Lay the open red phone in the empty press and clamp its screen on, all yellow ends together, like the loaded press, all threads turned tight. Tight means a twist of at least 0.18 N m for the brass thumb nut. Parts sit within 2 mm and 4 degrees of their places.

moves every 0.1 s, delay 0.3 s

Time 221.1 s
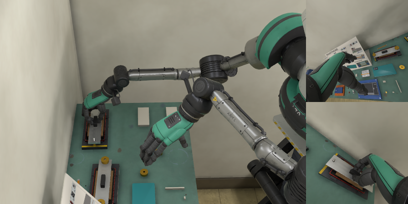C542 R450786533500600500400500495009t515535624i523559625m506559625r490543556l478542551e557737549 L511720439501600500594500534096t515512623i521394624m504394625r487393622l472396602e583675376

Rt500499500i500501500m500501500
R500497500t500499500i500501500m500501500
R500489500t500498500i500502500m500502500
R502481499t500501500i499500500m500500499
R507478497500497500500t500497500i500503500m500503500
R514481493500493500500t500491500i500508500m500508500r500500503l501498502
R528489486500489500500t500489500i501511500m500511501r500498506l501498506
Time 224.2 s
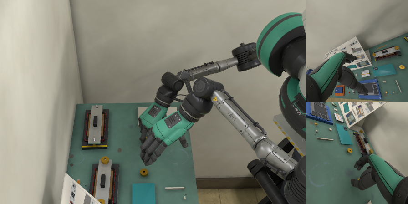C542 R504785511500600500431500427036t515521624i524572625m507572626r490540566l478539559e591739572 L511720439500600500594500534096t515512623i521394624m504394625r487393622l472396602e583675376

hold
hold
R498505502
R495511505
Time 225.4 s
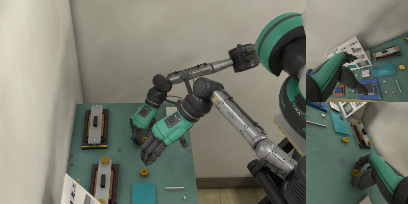C542 R497795519500600500431500427034t515522624i524571626m507570626r490540566l478539559e588740571 L511720439500600500594500534096t515512623i521394624m504394625r487393622l472396602e583675376

Rt501503499i499497499m500498499
Rt501508498i499495498m499498498r500500498l501500498
Rt502512497i499493498m499497498r500500497
Ri499494498l501501497
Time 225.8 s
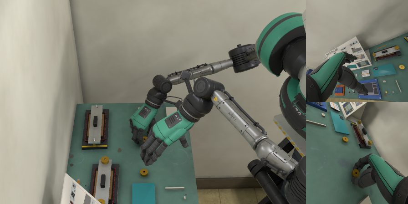C542 R497795519500600500431500427022t515527625i524564626m507564626r490540566l478539559e588740571 L511720439500600500594500534096t515512623i521394624m504394625r487393622l472396602e583675376

Rt501512497r500500497
Ri499493498m500497499r500500497l501500498
Rr500500497l500500498
Rr500500497l500500498
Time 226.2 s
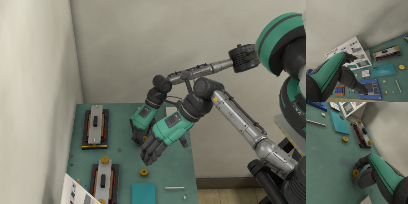C542 R497795519500600500431500427021t515528624i524563625m506563625r490540563l479540557e588740571 L511720439500600500594500534096t515512623i521394624m504394625r487393622l472396602e583675376

hold
Rr500501497l500501498
R500500500
R500494500
R500485500r500501498l500501498
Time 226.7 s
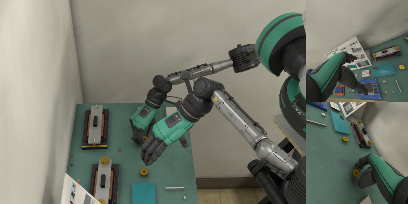C542 R497795519500600500431500427021t515528624i524563625m506563625r490540560l479540554e588740571 L511720439500600500594500534096t515512623i521394624m504394625r487393622l472396602e583675376

R500472500t501510498i499494499
R501463499t501508499i499495499m500498500r500501499
R501460499r500502499
R501463500t501508498i499494498
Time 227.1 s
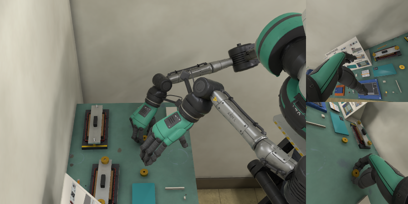C542 R497794519500600500431500427020t514528624i524563625m506563625r490541558l478541553e588739572 L511720439501600500594500534096t515512623i521394624m504394625r487393622l472396602e583675376

R500471500t502510497i499493498m500497499
R500480500t502511497
R500489500m500496498
Ri498492498
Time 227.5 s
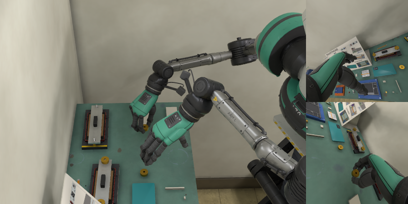C542 R497777519500600500431500428021t514528625i524564626m506564625r490543556l478542551e586735575 L511720439500600500594500534096t515512623i521394624m504394625r487393622l472396602e583675376

hold
R500500500t501509497i499493498m500498499
Rt501508498i499494498m500499500
hold
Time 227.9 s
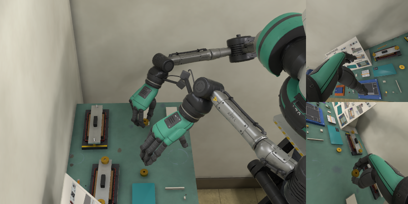C542 R497772519500600500431500427020t515528624i524563626m506563625r490543556l478542551e585733576 L511720439500600500594500534096t515512623i521394624m504394625r487393622l472396602e583675376

B500499504
B501496514
B502492529
B502487544
